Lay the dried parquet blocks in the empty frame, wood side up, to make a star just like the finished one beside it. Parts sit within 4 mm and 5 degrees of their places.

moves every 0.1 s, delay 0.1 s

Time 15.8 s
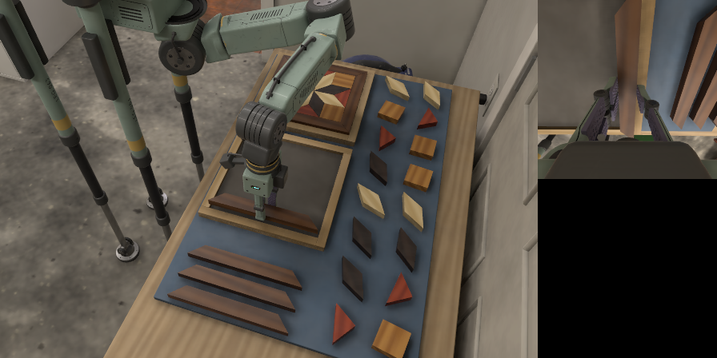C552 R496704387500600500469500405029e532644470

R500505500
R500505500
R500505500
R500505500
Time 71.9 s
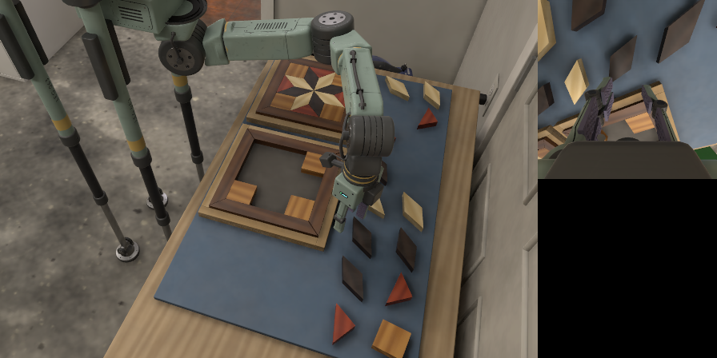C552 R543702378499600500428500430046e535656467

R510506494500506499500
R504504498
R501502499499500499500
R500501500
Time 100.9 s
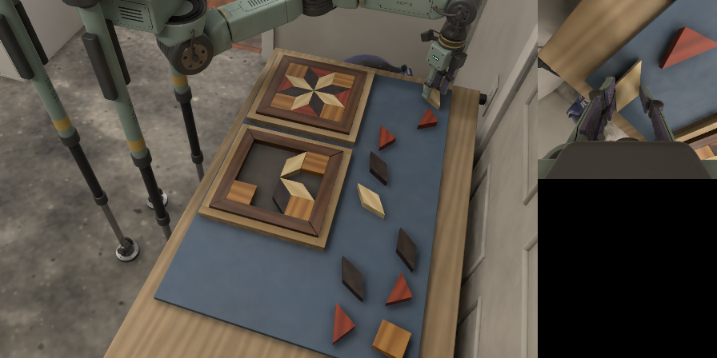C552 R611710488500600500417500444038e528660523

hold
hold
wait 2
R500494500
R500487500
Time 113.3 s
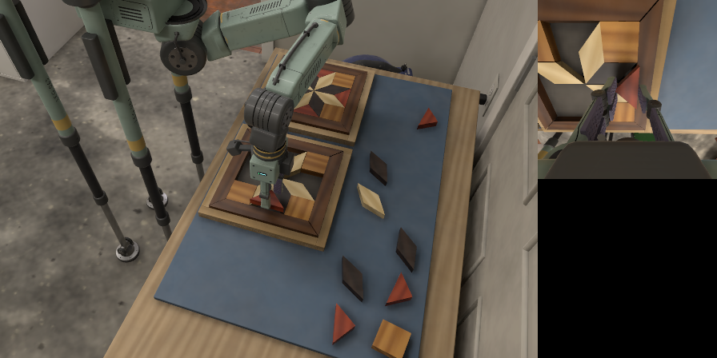C552 R499702394500600500469500405033e532641478

hold
R500501501497500500500
R500503502493500502500
R500504503491500503500
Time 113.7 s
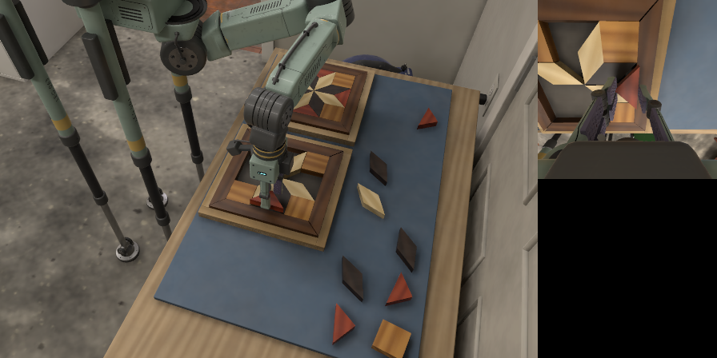C552 R499702394500600498469498405033e532642479

R501505502492500503500
R501504502494500502500
R501503502
R501501503
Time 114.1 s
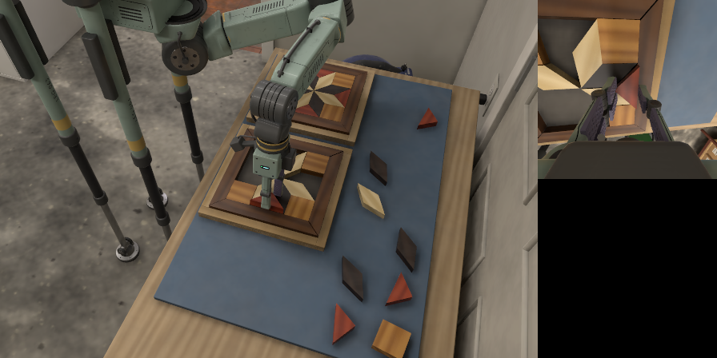C552 R499704395496599487469487406033e534647487

R500500501502500500500
R499500499505500499500
R499502497509500497500
R499503497511500496500
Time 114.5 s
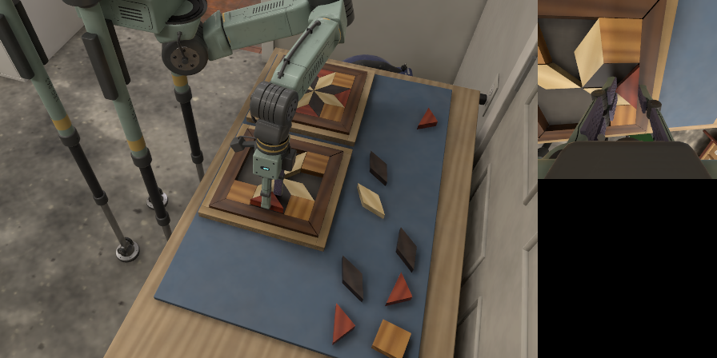C552 R499704396497600492469491405033e534646486

R499504498507500497500
R500504499
R500504500e499498499
R500504499500500500510
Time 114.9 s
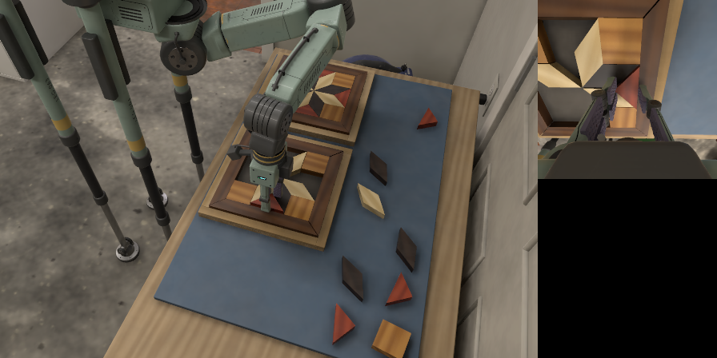C552 R499706395500600500469500405033e533644478

R500503499500500500505
hold
hold
hold
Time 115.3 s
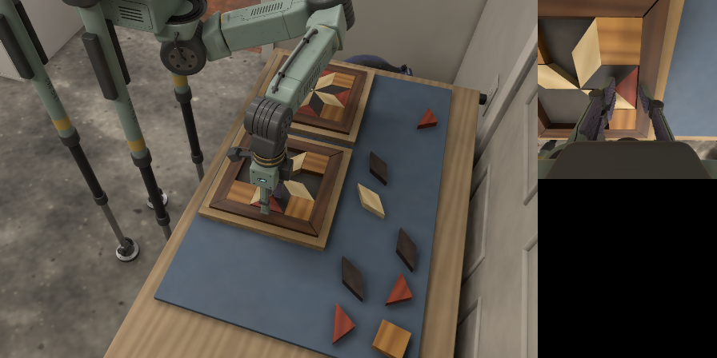C552 R499707395500600500469500405039e533643478

hold
R500495500
R500490500500500500508
R502485499
R505485495500502500500
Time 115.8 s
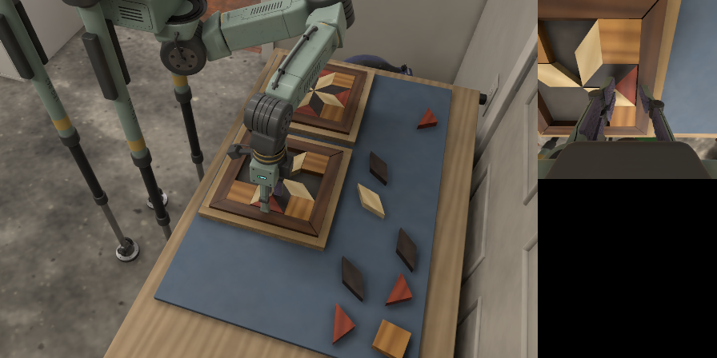C552 R499704395500600500469500405042e533643478

R512489487500505500500
R519494479500508500500
R529498470500511500500e499505479
R537500462500514500500e498508472
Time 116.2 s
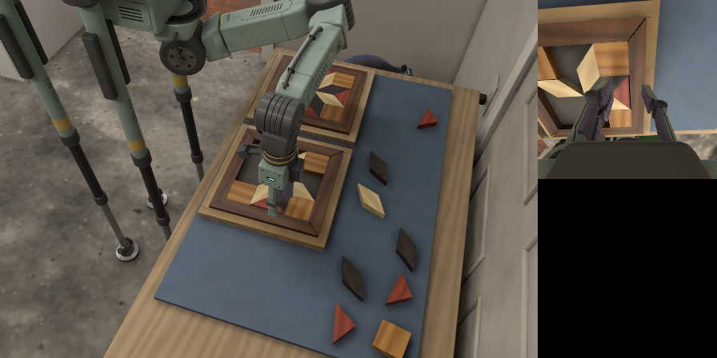C552 R505700388500600500461500408047e532643475

R542501457500516500500e497511466
R543501455500516499500e495512463
R544501454499516499500e492511460
R543503455499516499500e489511458
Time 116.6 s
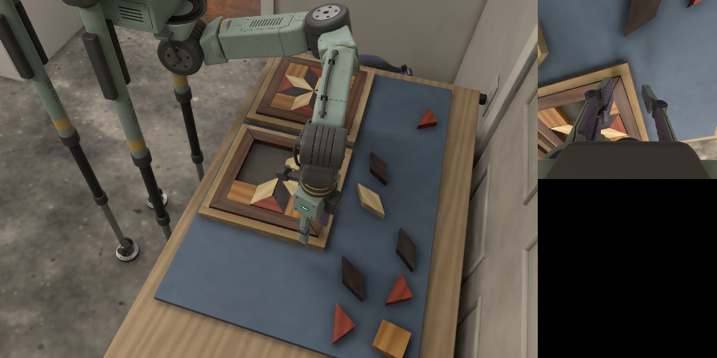C552 R523700370499600501441500419047e531647462

R539506459499515499500e487511460
R534508465499513499500e486511462
R525509474499510499500e488509471
R516508484499506498500
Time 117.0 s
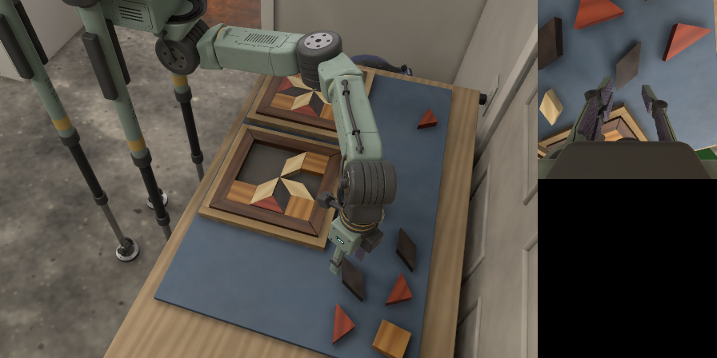C552 R538703354499600501426500432047e526652444

R507506492499503498500
R503504497
hold
hold
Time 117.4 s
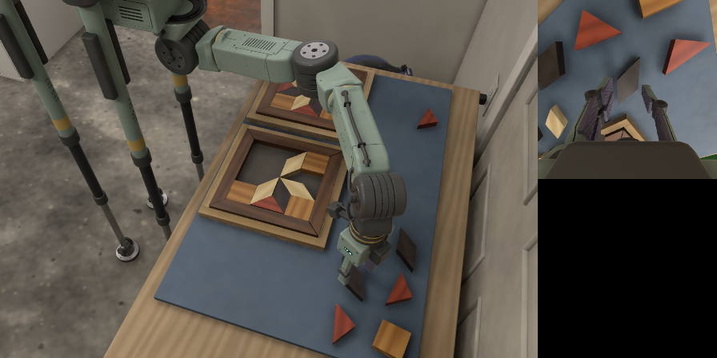C552 R541705351500600500424500435047e524654439

hold
R500504499
R500508499
R500510499
R500509500
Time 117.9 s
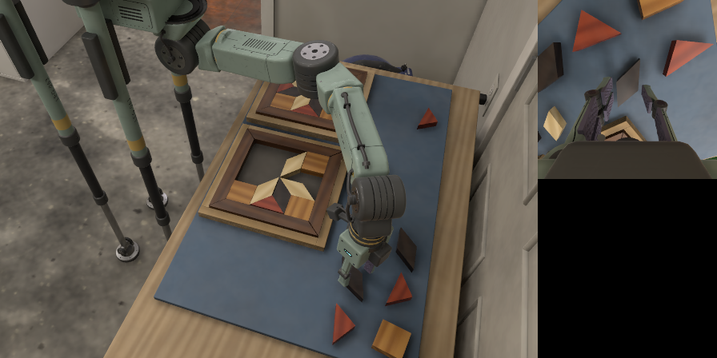C552 R541707351500600500424500435047e524655439

R500508500
R500506500
hold
hold
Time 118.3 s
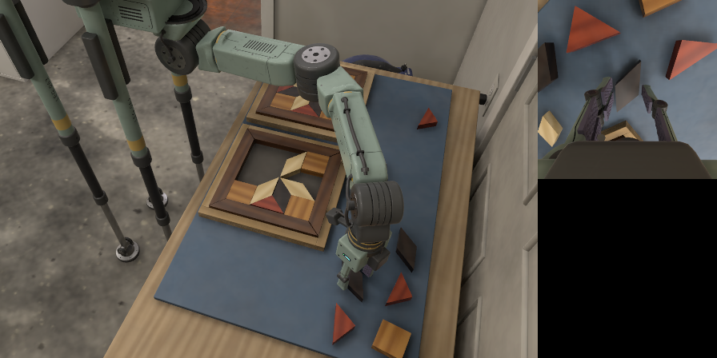C552 R541710351500600500424500435047e524657440

R500499500500500500488
hold
R500500500
hold
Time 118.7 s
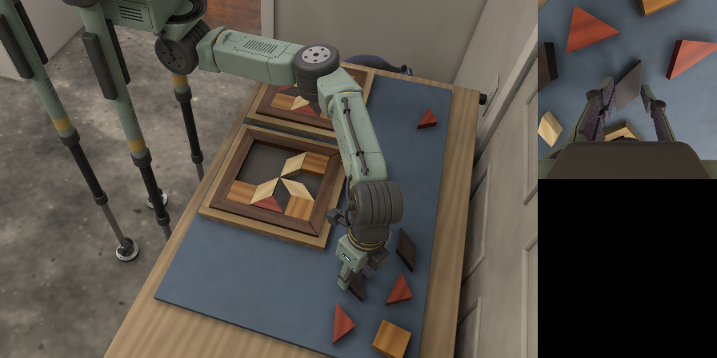C552 R541710351500600500424500435040e524657440

hold
hold
R500494500
R500487500
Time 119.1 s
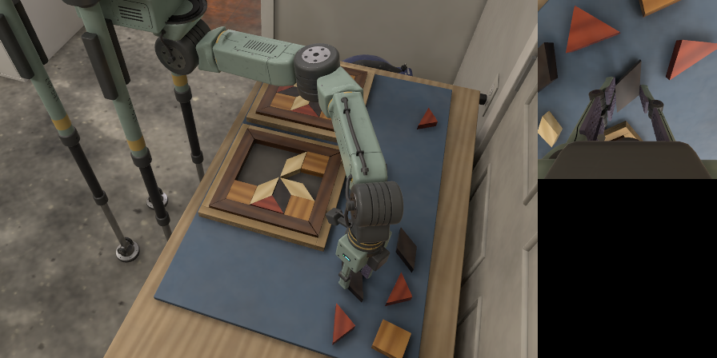C552 R541710351500600500424500435038e524657440

R500479501
R499476502500499500500
R497479506500496500500e500487506
R495485513500492500500e505488514
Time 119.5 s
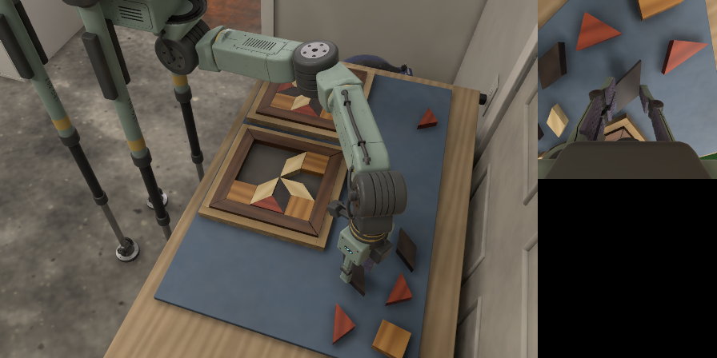C552 R541702351500600500424500435038e524653440

R491492525500485501500e512490528
R488497537500478501500e517491540
R484500547500472501500e518491550
R481500552501469501500e515491553
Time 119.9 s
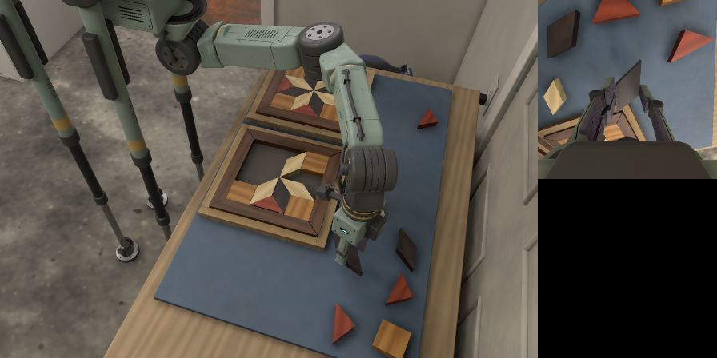C552 R537698361501600499439500421038e528649451

R480500554501467501500e510488553
R480500556501465501500
R480500556500465501500
R480499554500467501500
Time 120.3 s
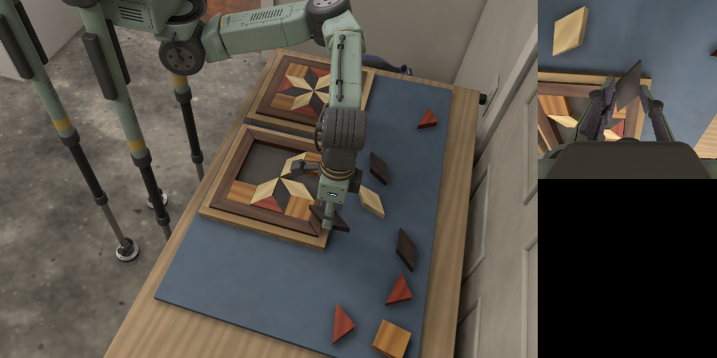C552 R529699383501600500481500402038e533644473

R480501554501467501500e498495551
R481502550501469501500e498503546
R486504540501475501500
R489505530501481501500
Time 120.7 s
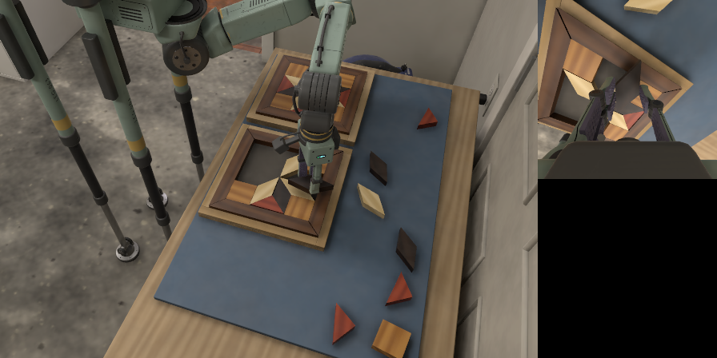C552 R521699405501600499527499404038e532642495

R493505519500488501500
R496505509500494501500
R499504503
R500503501
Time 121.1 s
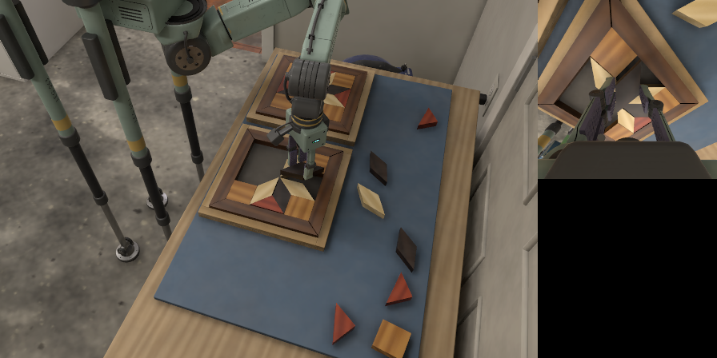C552 R518701414500600500545500411038e531642503

R500502500
hold
hold
hold
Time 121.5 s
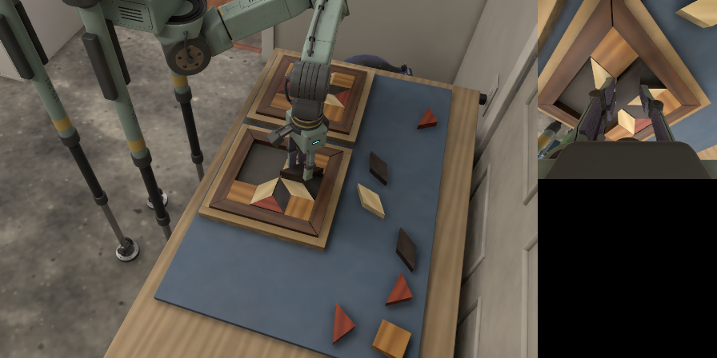C552 R518702414500600500545500411038e531643503

R500501501
R501503501
R501505501
R500506500
R500506500
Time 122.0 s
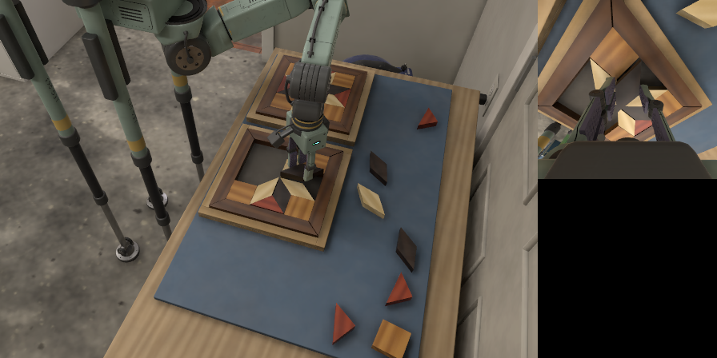C552 R518703414500600500545500411038e531643504

R500505500
R500505500
R499504500
R498504500
